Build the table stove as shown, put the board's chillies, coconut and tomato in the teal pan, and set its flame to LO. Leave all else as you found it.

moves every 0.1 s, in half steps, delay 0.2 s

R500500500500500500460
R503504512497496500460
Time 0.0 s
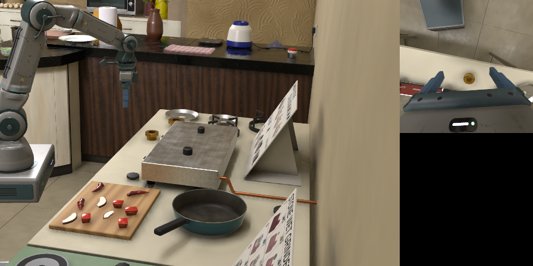C518 R436638744500600500491500600110e371550694

R508510529493490499460
R517520559485476496460
R527530589477460494460
R532536606471448492477
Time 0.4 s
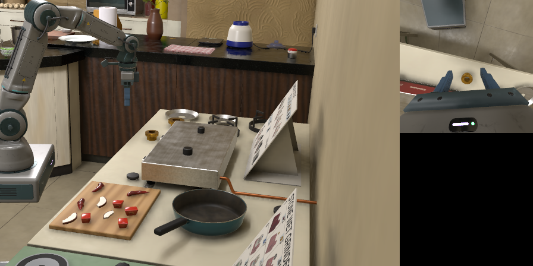C518 R437640748500600496486503599053e373551696

R533536607469444488500
R532532599471442482500
R533528594472442478500
R534528593473442476500
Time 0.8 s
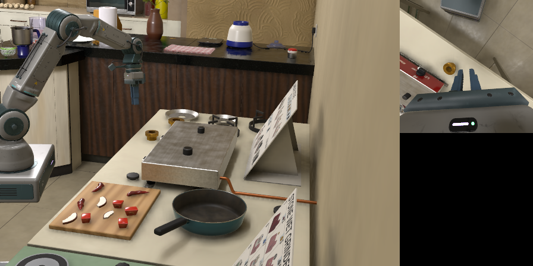C518 R444646768511597478454524585014e386561712

R534526593474442475500
R536526594478442473500
R536526597481442470500
R536526604485442468500
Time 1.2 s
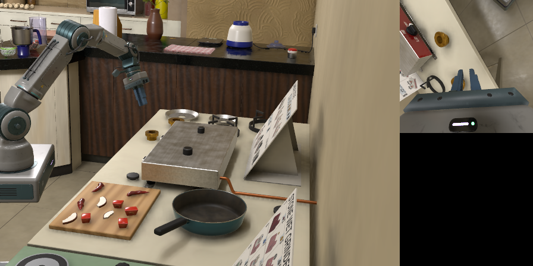C518 R451652787536588470431547555014e390572729

R535528611489442466500
R537528612493444467500
R535528611495450471500
R529522593497462478500
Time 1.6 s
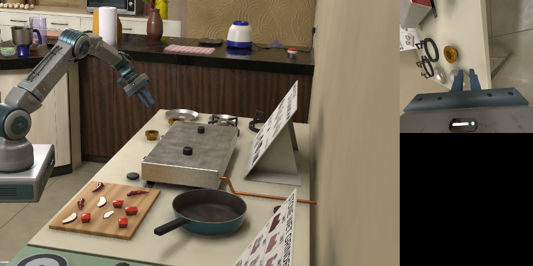C518 R458658809564574482428567520014e388582743

R521514564500474484500
R511506534502486491500
hold
hold
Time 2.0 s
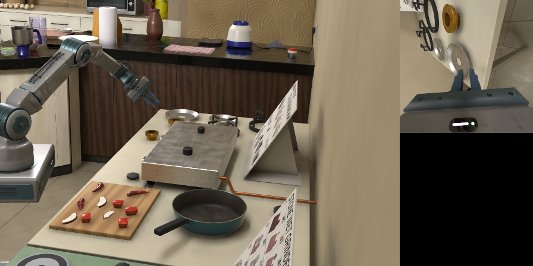C518 R463662826577564497436577502014e387592752

hold
hold
hold
R508510499
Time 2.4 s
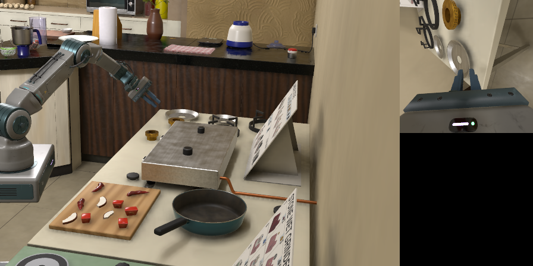C518 R463662827577564498436577502014e387592752

R516520500
R524530498
R527532498
R530532498
R531530499
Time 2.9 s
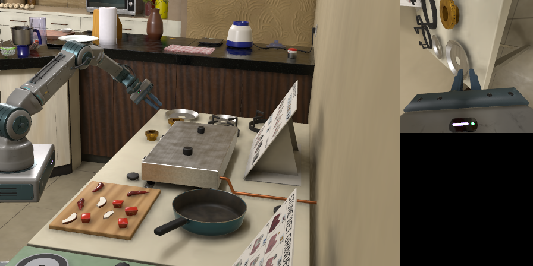C518 R466666826577564498436577502014e389596753

R530520498
R524512498
R516504500
hold
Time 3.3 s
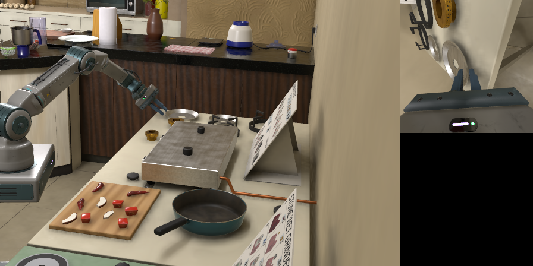C518 R472672826577564498436577502014e391600754

hold
R500498500500500500486
hold
hold
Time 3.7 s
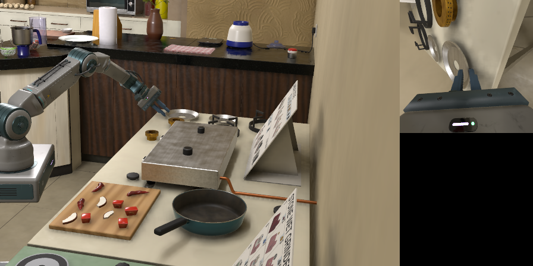C518 R474672826577564498436577502015e392602754

hold
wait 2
R498480499
R501456493500502497500e501480488
R503428467500510497500
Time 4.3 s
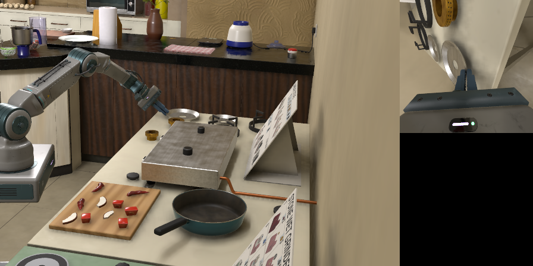C518 R474672826577564498436577502004e392601754

R509416436500516500500
R514418404500522500500
R518428380500528500500
R519444365500532500500
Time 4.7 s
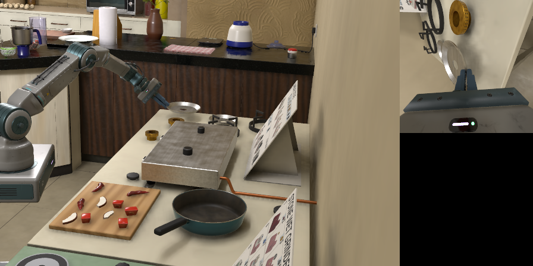C518 R475658818577564493437577507004e392590747

R521452359500534500500
R521460356500536500500
R519466355497538500500
R519470352497540500500
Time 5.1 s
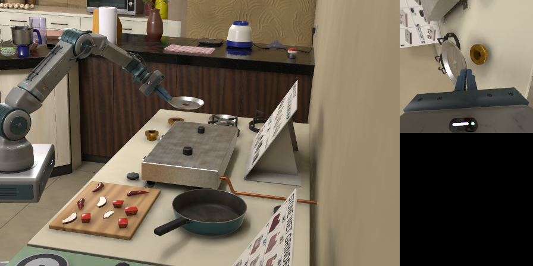C518 R478648795574564479439577519004e391579738

R519474352500542500500
R519478352500542500500e509474449
R519482352500542500500
R519484352500540500500
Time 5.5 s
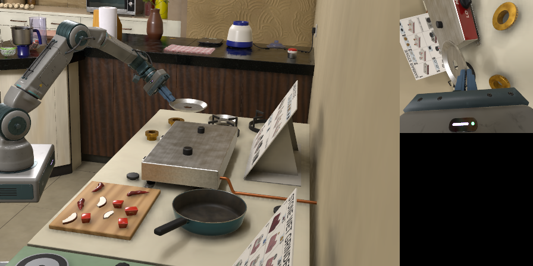C518 R482641765566564459446577534004e390571727

R518486354500540500500
R518486354497540500500
R518490354497538500500
R516490355500536500500
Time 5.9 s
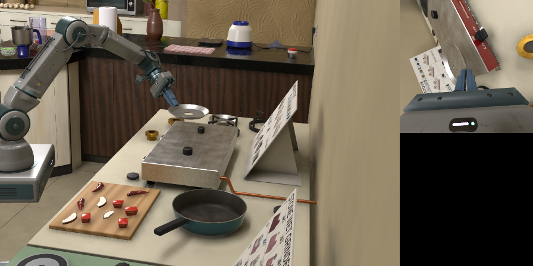C518 R486638736551564443458577548004e393567718

R516490355500536500500
R516488355500534500500
R518490360498530499500
R515486370498526499500
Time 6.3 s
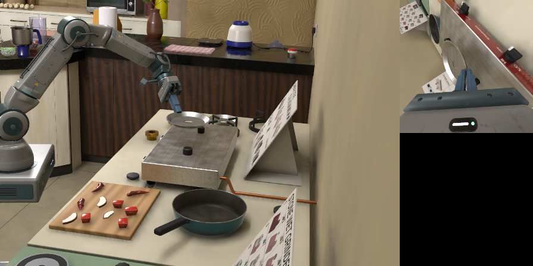C518 R490636703532564430473577558004e397566708

R515486387498520499500
R510488419500514500500
R505490448500508500500
R503494477
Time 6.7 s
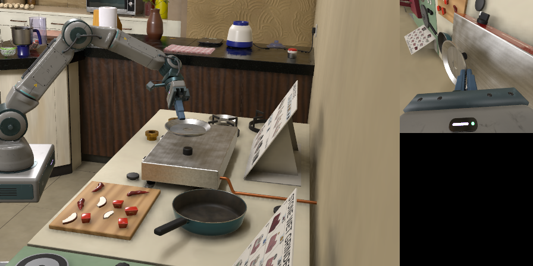C518 R493633678520564426484577562004e401567701

hold
hold
hold
hold
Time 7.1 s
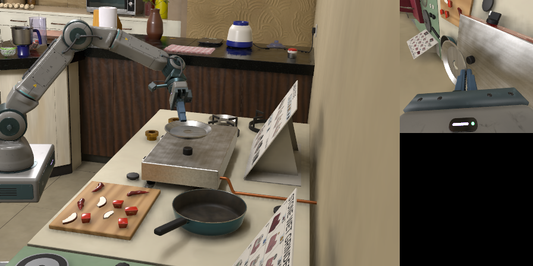C518 R493633673518564425485577562004e401567700

R500514500497500500500
R500532503
R500550503496500499500
R502556501
R500548500497500498500
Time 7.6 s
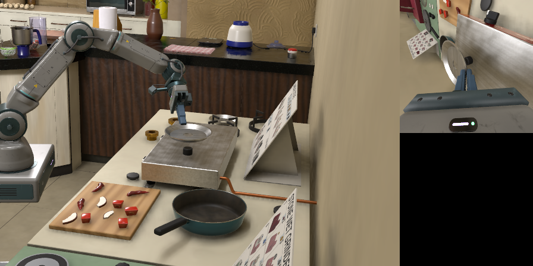C518 R493637673518563425485578561004e402568701

R500536500
R499524502
R500522500
R500522500
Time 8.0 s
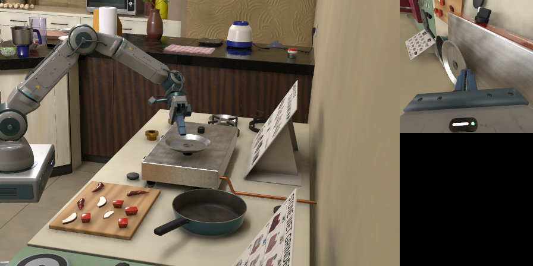C518 R493646673519561423486579560004e405570703

R500520500
R500518500
R500516500
R500510500
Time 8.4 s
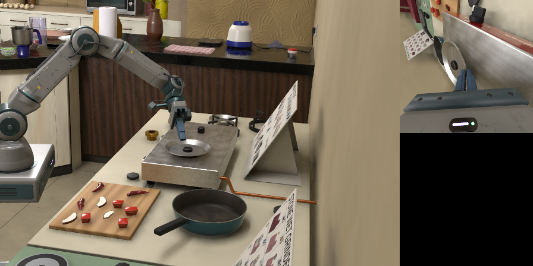C518 R494650673519561423486579560004e406572703

hold
hold
R498500499500500500510
R500496500
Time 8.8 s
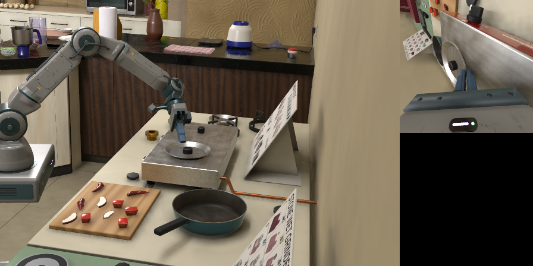C518 R494652673519561423486579560004e407573704

R498488509
R494484521
R494472523
R495466519
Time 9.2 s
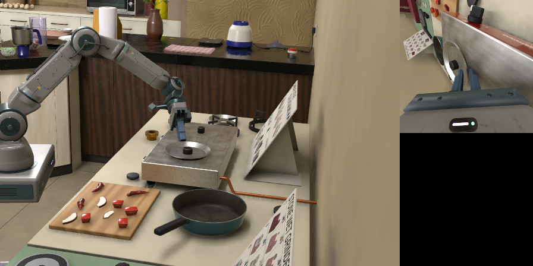C518 R493650674519561423486579559014e407573704

R497466510
R499472504e493490489
R500484500e497496490
hold
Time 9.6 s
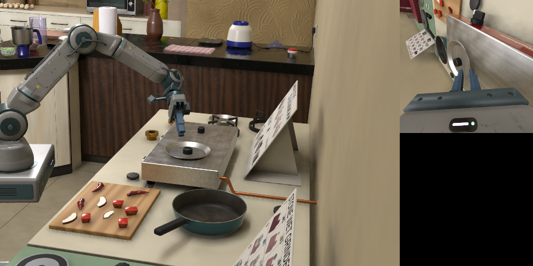C518 R492643678519561423486579560014e404570704

hold
hold
hold
B497500505
B487500519
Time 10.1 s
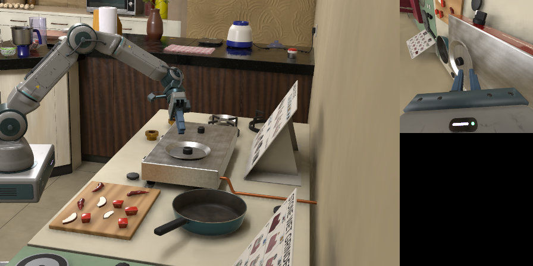C518 R492643678519561423486579560014e404570703

R499498502 B474499538
B463498555
R496496505 B460498561
R499500502 B463498555
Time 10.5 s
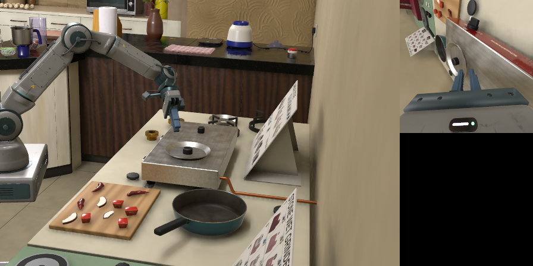C518 R483643691526561425481579558014e393570709

B472499541
R502502497 B485500521
B501500511
R505502494 B519500518
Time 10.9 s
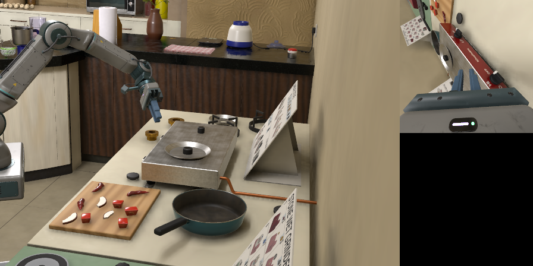C518 R468642709535561429474579555014e377570715

R503502500 B534501538
R501502506 B547502557
R499502507 B555503568
B559504571
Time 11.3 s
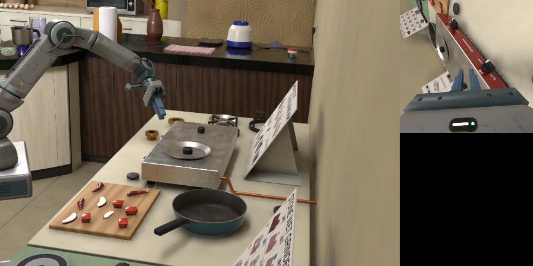C518 R475643721539561432470579553014e381570720

B558504570
B553503563
B543502550
B529501534
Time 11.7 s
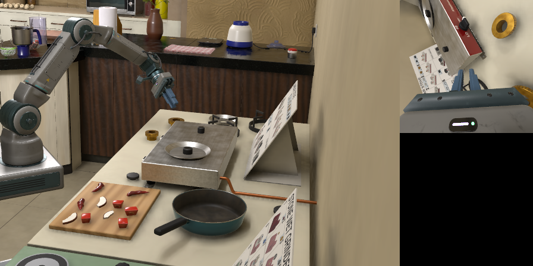C518 R485643767553561442459579546014e395570747

B514500516
R499496494 B504500498
R502498494 B503500484
B506500472
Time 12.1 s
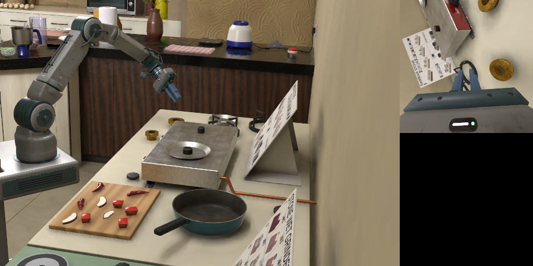C518 R486643781557561445456579543014e398570755

R504502498 B511500461
B514500451
B517499442
B519499434
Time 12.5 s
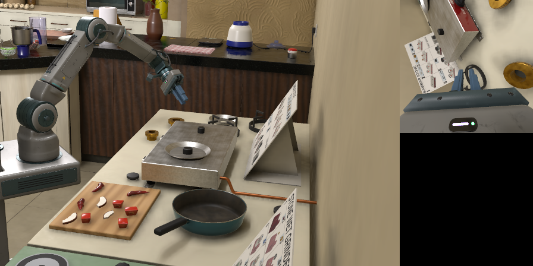C518 R497643768551561440461579547014e406570752

R501500498 B522499427
B523499422
B524498417
R500500497 B525498413
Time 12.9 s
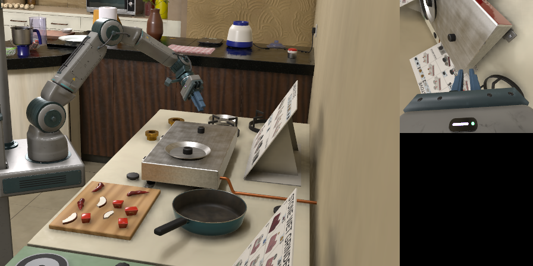C518 R516643742539561431471579554014e423570744

B526498412
B525498414
B524498416
B523498420
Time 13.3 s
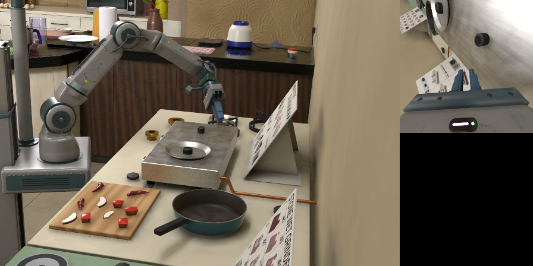C518 R529643710523561424482579559014e437570733

B522498426
B520499434
B517499443
R500500503 B515499452
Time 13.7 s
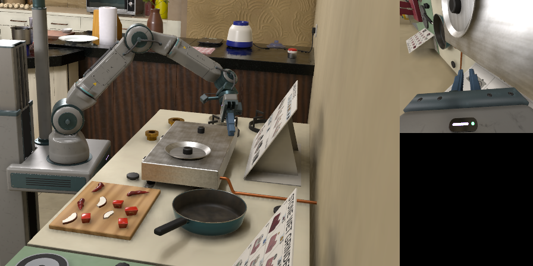C518 R536643674506561421496579561014e451570716

B512499461
R500500503 B508500472
B504500484
R499498504
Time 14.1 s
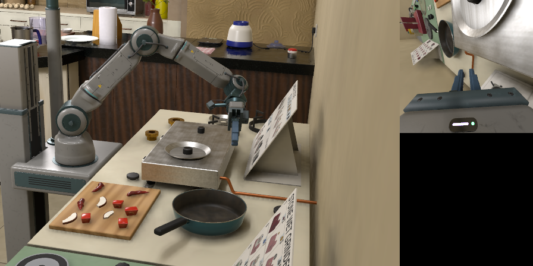C518 R536643652495561421504579561014e459570703

hold
hold
hold
hold
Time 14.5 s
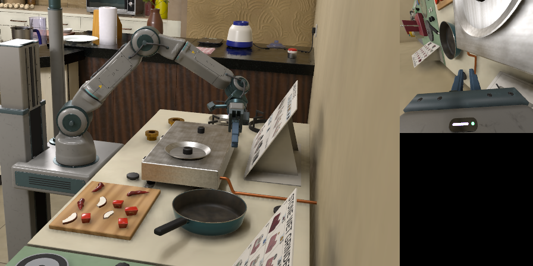C518 R536643650494561421505579561014e459570702

R497496520500496500500
R493492548500490500500
R488488587500482500500
R486490616500476500500
R484492635500470500500
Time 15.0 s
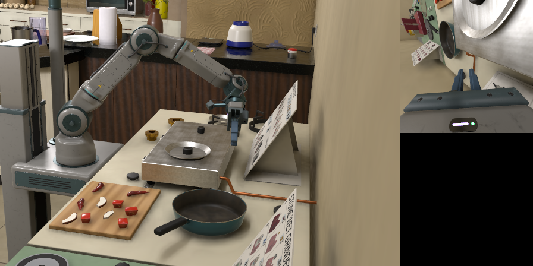C518 R535642657498561421502579561014e456567706

R482496640502464501500
R482500640502462501500
R482502640502460501500
R485506643502458501500
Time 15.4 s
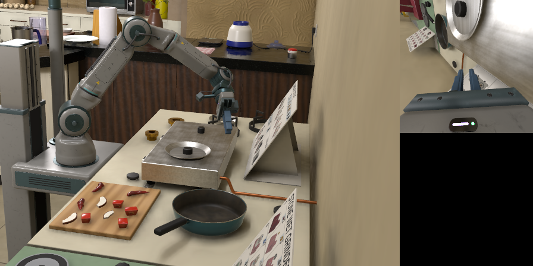C518 R531641684516562423488579560014e446561714

R484508645502454501500
R482512643500454500500
R482514643500454500500
R484516645502452501500
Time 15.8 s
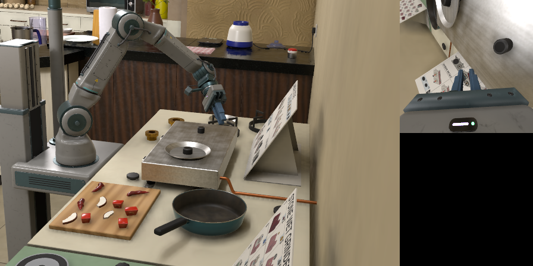C518 R528642712538562431470578554014e439558720

R482518646502452501500
R481520645502452501500
R481522645502452501500
R481522645502454501500
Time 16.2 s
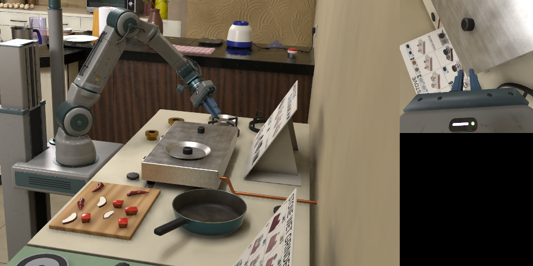C518 R525645738556562445455578544014e436558725

R480524646502456501500
R480528646500456500500
R479532644502458501500
R478534642502460501500
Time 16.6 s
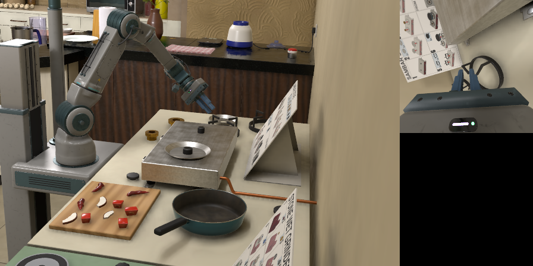C518 R521649768570563466443578527014e436560732

R477536640502464501500e520536549
R479538628501468498500e522540550
R482536610501474498500
R486528580500482500500
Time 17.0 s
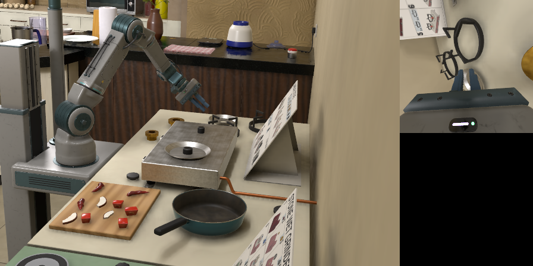C518 R516656797576564486437577511014e439567742

R492518549500490500500
R498508522
hold
hold
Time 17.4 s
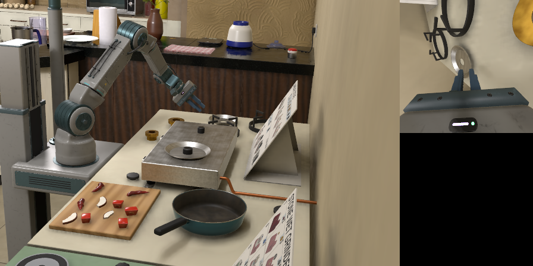C518 R513662815577564497437577502014e442574751

hold
hold
hold
hold
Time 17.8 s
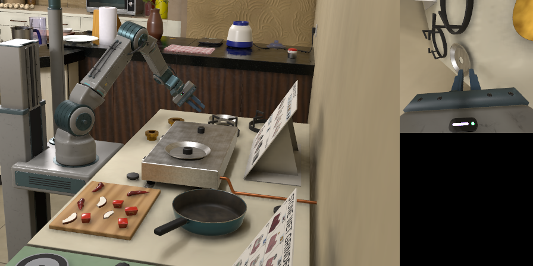C518 R513662815577563497437577502014e442574751

hold
R500498497
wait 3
R506510499
R514520498
